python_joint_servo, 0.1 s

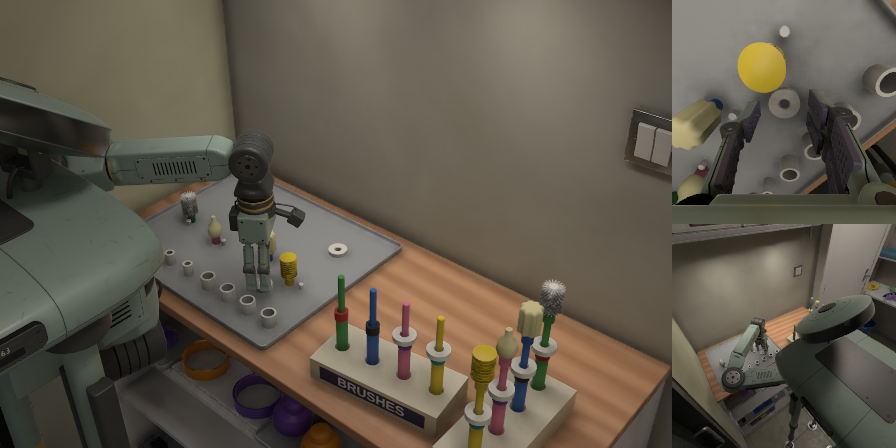R joints -78 102 72 129 70 96 1, 571 66 39, 0 0 -100, -81 -58 0, 51. Torso joints 592. Base. Camera -240 -874 993, 60 56 -57, 67 -74 -2
arm.servo_j([-1.356, 1.783, 1.263, 2.246, 1.214, 1.671, 0.009])
arm.gripper.move(0.051)
torso.move(0.592)
base.move(0.000, 0.000, 0.000)

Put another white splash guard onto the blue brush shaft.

arm.servo_j([-1.358, 1.769, 1.292, 2.261, 1.243, 1.653, 0.005])
